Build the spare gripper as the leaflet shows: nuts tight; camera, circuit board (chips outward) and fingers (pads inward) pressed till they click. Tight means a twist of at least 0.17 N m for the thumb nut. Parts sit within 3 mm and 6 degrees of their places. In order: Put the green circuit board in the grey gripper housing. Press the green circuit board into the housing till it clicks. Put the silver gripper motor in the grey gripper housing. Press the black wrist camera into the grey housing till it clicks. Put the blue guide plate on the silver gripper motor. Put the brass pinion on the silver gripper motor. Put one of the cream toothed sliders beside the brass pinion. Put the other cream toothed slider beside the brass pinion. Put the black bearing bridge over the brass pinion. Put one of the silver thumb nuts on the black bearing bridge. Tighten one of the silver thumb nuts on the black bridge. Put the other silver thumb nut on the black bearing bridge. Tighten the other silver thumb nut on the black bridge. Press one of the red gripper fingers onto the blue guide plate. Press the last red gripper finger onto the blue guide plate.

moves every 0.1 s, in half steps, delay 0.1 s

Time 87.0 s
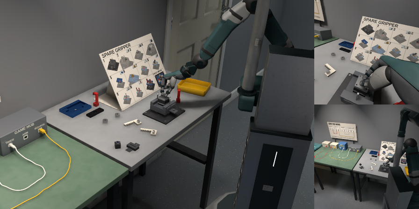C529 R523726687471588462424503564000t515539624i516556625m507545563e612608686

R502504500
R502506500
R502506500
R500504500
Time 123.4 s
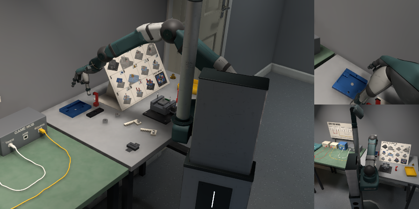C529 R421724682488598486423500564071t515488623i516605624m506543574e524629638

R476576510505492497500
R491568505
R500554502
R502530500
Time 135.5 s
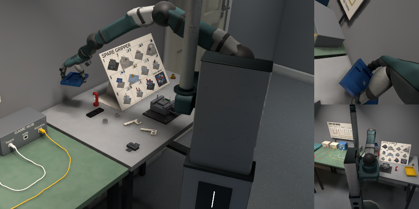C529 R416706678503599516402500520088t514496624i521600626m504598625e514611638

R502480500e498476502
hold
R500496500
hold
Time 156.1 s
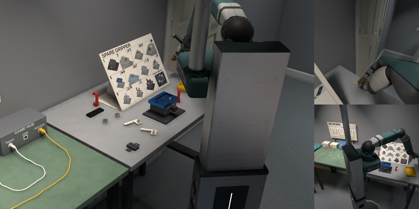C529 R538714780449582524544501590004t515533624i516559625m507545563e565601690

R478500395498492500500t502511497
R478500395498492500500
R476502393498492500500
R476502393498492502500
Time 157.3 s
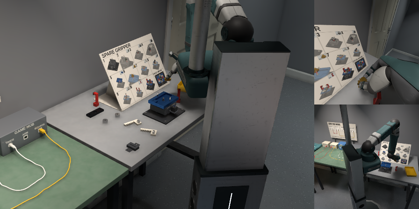C529 R528715714445583513526502596004t515533624i516559625m507545563e551585681

R481508398498484500500
R482510408498486500500
R486514423500486502500
R490524448
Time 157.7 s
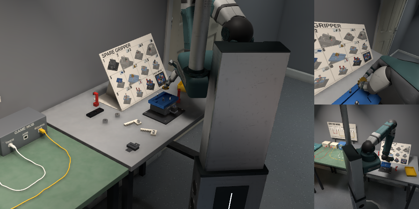C529 R525717693445583506516503599004t515533624i516559625m507545563e543588678

R494530475500496500500
R495522491498498500500
hold
hold
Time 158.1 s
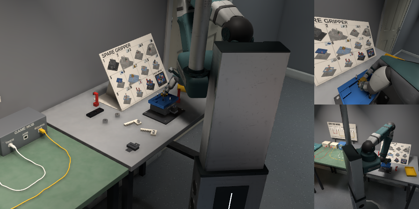C529 R523722686444583504512503599004t515533624i516559625m507545563e539595678

hold
hold
hold
hold
R500508500502498500500
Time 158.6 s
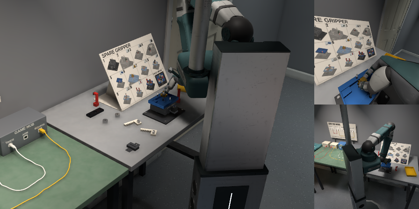C529 R523722686444583503512504599004t515533624i516559625m507545563e538595678

R500514500
R500518500502498500500
R500516502
hold
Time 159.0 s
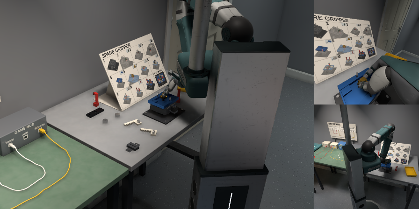C529 R523725686444583504511502599004t516533624i516559625m507545563e538598679

hold
hold
R498504500500490488500
R498502502501482478500
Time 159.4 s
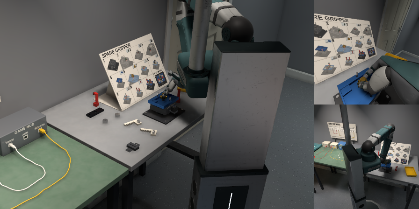C529 R523725686445583504510502599004t516533624i516559625m507545563e538599679

R496502501500476474500
R496502501500476474500t499511496
R496502501502476476500
R496502499502474476500
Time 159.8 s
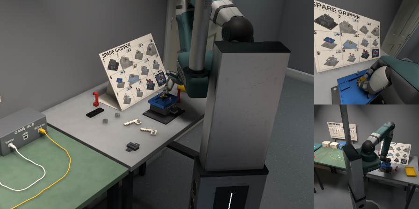C529 R523725686460592497494500600003t517534624i516559625m507545563e538593677

R496502499502474476500
R496502499503474478500t498510497
R496502499505472479500
R496502499505470479500
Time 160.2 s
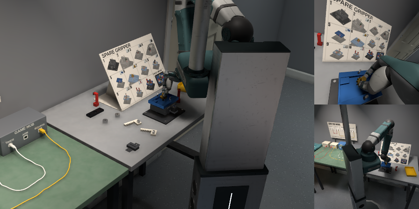C529 R523725687476597494476500597003t517534624i516560625m507545563e538588675

R496502499507470479500
R496502499507472481500
R498504500504482488500t497510497
hold
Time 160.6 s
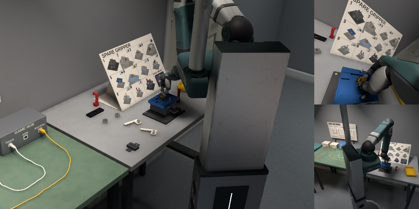C529 R522725686490599496457500590003t517534624i516559625m507545563e537586674

hold
hold
hold
R500504500505488493500
R498504500508476485500
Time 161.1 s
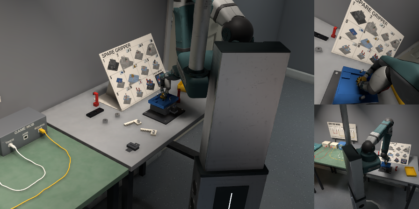C529 R522725686491599496456500590003t517534624i516559625m507545563e537585673

R498504500511472483500t496510497
R498504500511472483500
R498502500513470484500
R498502498515470484500
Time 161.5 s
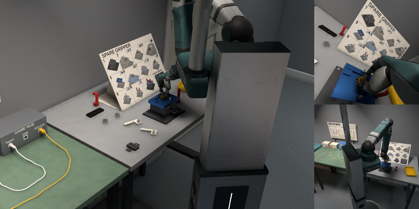C529 R522725686501600502441500581003t514534624i516559625m507545563e536585672

R498502498515470484500t502510497i502490497
R499500496514470486500
R499500496516472486500
R498500498516474488500
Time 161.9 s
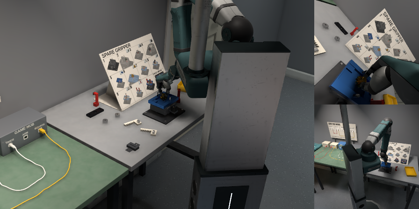C529 R522725686511598513425499566003t513534624i516559625m507545563e534585671

R498500498511484494500
R500500500505494497500
R500500500
R500500500500500500500t502510497
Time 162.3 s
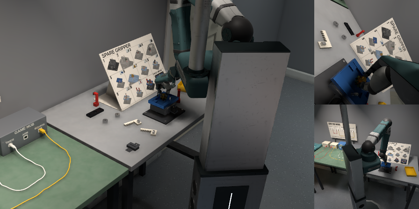C529 R522725686514596523417499556003t513534624i516559625m507545563e533586671

hold
hold
hold
R500504500
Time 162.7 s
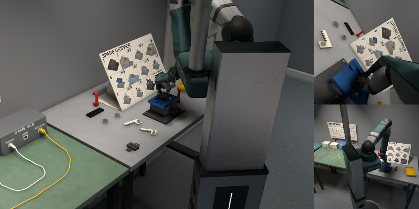C529 R522725686514596523417499556003t514534624i516559625m507545563e533586671

R500510500
R500514500t503510497
R500514500
hold
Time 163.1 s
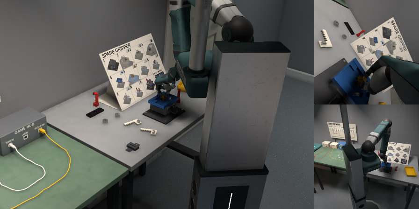C529 R522727686514596523417499556003t514534624i516559625m507545563e533588672

hold
hold
hold
R500502500
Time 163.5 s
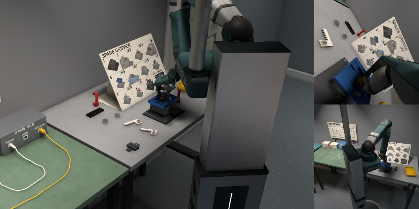C529 R522728686514596523417499556003t515534624i516559625m507545563e533589672

hold
hold
hold
R500500500t502507498i501493498
Rt501503499i500498499
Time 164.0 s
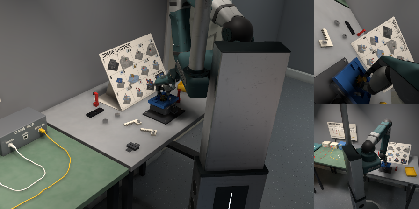C529 R522728686514596523417499556003t515534624i516559625m507545563e533589672

Rt500499500i500501500
Rt500497500i500503500
Rt500495500i500505500
Rt500493500i499508500m500499505
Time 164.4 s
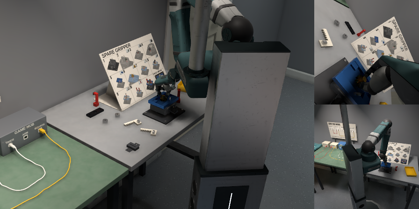C529 R522728686514596523417499556006t514532624i516561625m507545563e533589672

Rt500495500i499506500m500499504
Ri499503500m500499509
Rm500500505
Rm500501504
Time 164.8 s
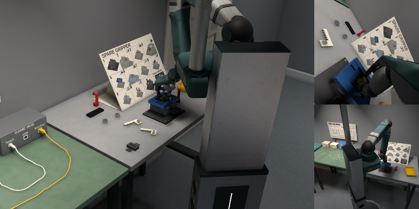C529 R522728686514596523417499556014t514526624i516566625m507543568e532589672

R500496500t501500501i500502501m500500502
R500484500m500500502
R500474500i499502500
R500466500i499500499m500500502
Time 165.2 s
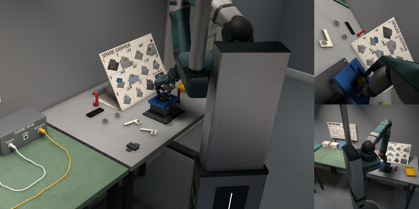C529 R522726686514596523417499556015t515526624i515568626m507543572e533588671

R500466500
R502478500i500499500
hold
hold
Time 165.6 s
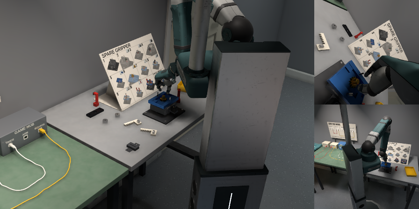C529 R522720686514596523417499556015t515526625i515568625m507543574e534581669

hold
R487482490495504505500
R473466478490508511500
R451472462485512518500
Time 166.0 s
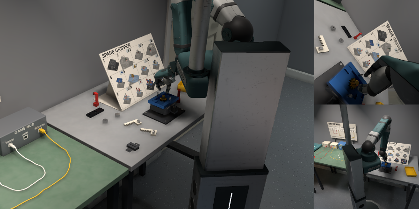C529 R520718685512597520418498557015t515526625i515568625m507543574e534580668

R435492448481516521500
R434514443476518523500
R440530442476518523500
R450546442476520523500
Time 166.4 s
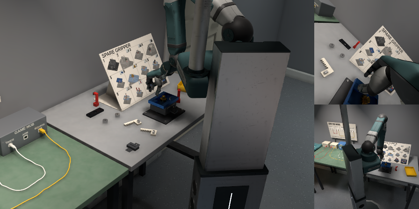C529 R508718674499600505426496567015t515526625i515568625m507543574e528577661

R458558443477520521500
R462564448477520519500
R465564452477518517500
R477560464484514512500
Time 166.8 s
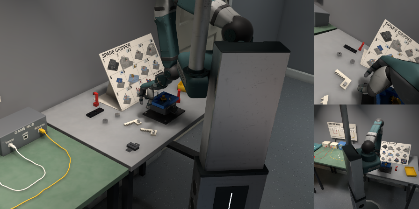C529 R499730663485598490437498577015t515526625i515568625m507543574e517590657

R489552480491506507500
R495530493497502504500
R498510498
hold
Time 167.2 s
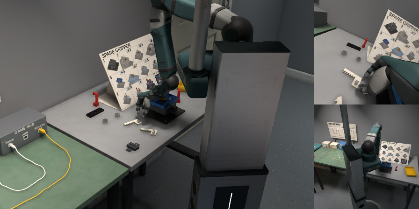C529 R496738659480597485441500581015t515526625i515568625m507543574e512601655

hold
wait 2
R495516493498502502500
R490534486495502503500
R490538486
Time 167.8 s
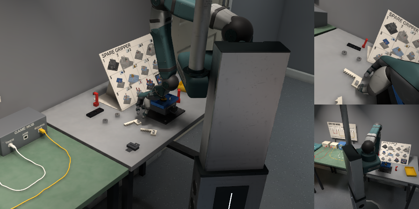C529 R496739658479597484441500581015t515526625i515568625m507543574e512603655

R491530493498500502500
R494516497
hold
hold
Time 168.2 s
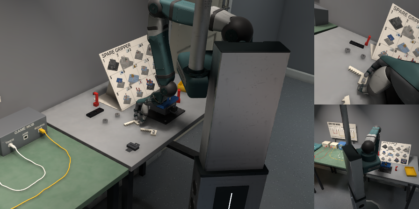C529 R494745656478596483441501581015t515526625i515567625m507543574e510609654

Rt500506500i500495500
hold
Rt500506500i501495500
Rt500505500i501494500
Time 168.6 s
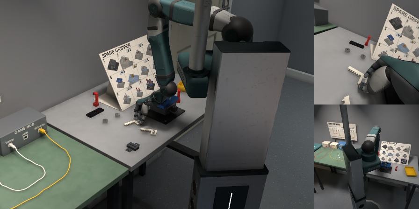C529 R494745656478596483441501581008t515531625i515565626m507543574e510609654

Rt500505500i501494500
Rt499500500i500494500
Rt500500499i501494499
Ri501494500
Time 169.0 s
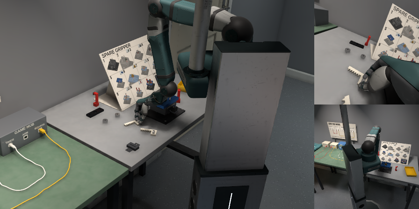C529 R494745656478596483441501581004t515532625i516559626m507543574e510609654

Ri501494500
Rt500504499i500499499
Rt500509498i500496497m500500498
Rt501511497i501495497m500500497
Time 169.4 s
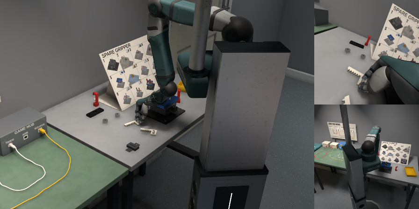C529 R494745656478596483441501581003t515531624i517555626m507543574e510609654

Rm500500497
Rt501508498m500500497
Ri501493498m500500497
Rt500505499i500495499m500500497
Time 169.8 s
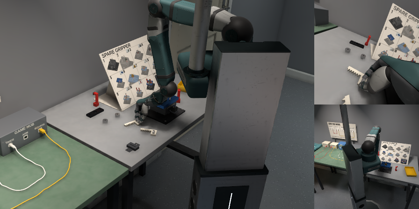C529 R494746656478596483441501581001t515534624i517556625m507544570e510609654

Rt500504499i500496499m500500497
Rt500506499m500500497
Rt501507498i501495498
R498502500503494496500t501508498i501494498m500501498
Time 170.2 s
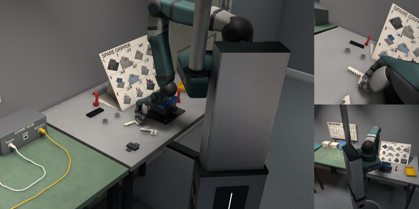C529 R494745656478596483441501581002t515533624i516556625m507544567e510609654

R496502501510484489500m500501498
R493502505514474486500m500501498
R493502505517470484500t501508498m500500498
R493502503517470484500
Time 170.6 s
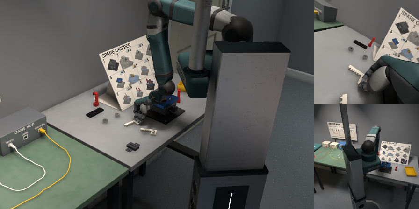C529 R493746657487598487431500573002t515533624i516556625m507545565e510608653

R493502503516470486500
R493502503516470486500m500500499
R491502503518470487500
R491502503518468489500
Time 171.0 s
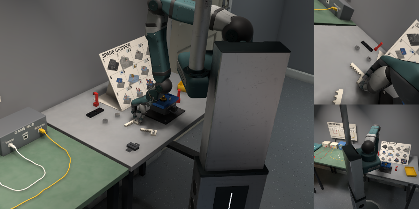C529 R492745658498600498417500556002t516533624i516556625m507545563e509606652

R494502501520468491500
R494504501520468491500
R494504501520470491500
R494504501521470493500
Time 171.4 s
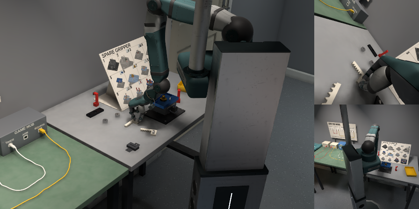C529 R491745659504599512407499537002t516533625i516556625m507545563e509605651

R494504499523470493500
R496504499523470495500
R496506499525470496500
R496504497519476497500t499504499i500497499
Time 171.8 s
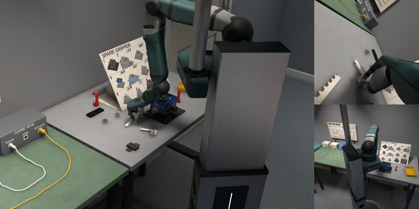C529 R490745659503596529401498516002t517533625i516556625m507545563e507606649

R498504498510488498500t499500500i501500500
R500502500t500498500i500502500
Rt500496500i500505500
Rt500491500i499512500m500500502
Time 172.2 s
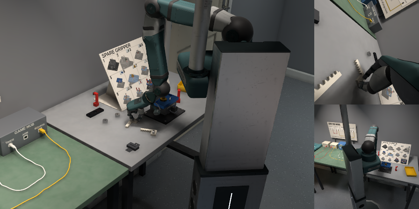C529 R489745659501594535400498508005t516531625i516557625m507545563e507608648

Rt499493500i498513500m500497504
Rt499497500i498513500m500499507
Ri499509500m500500504
Ri500504500m499501506
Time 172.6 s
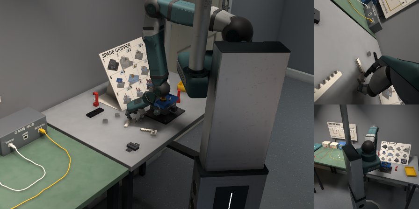C529 R489746659501594535400498508017t516524625i515570625m507543568e507608648

Ri501498500m499500505
Ri501495501
Ri500494501
Ri500495500
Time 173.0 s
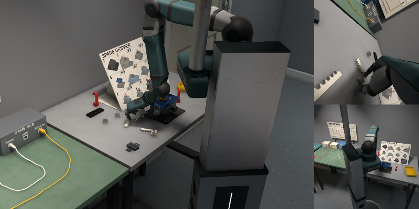C529 R489745659501594535400498508017t515525625i515571626m506543573e507608648

Ri500496500
Ri500497499
hold
hold
